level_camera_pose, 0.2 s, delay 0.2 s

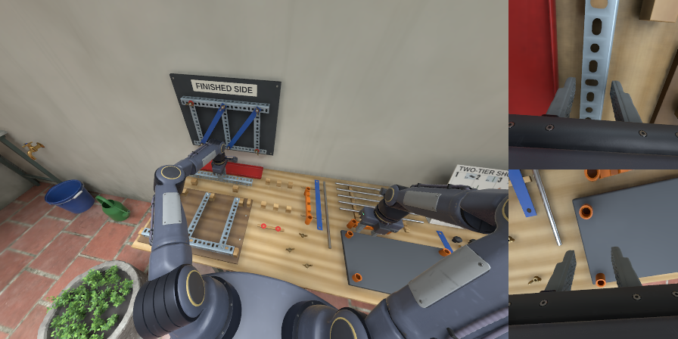R 426 632 269, 0 100 0, 96 0 -30, 44. L -186 755 651, 0 100 0, -20 0 -98, 44. Base. Camera 1593, 0 73 68, 100 0 0
R607658317500600500596500470044 L454689413500600500480500402044 B500500500

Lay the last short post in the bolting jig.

L454689413500600500480500402004
